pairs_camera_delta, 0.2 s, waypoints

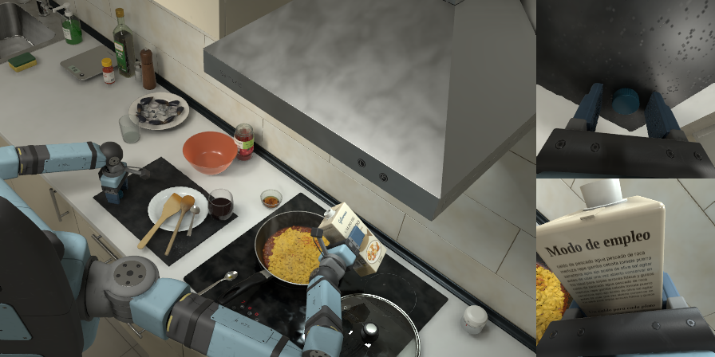R 225 162 1620, 47 -61 64, 59 -33 -74, 61. L -495 47 1917, -5 71 70, -22 68 -70, 58. Camera 2329, 5 -71 -70

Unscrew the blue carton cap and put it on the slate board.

R: position x=-1 y=+0 z=-1 rotation rx=-0.3 ry=+0.6 rz=-0.7 grip=-10 | L: position x=-1 y=-2 z=-2
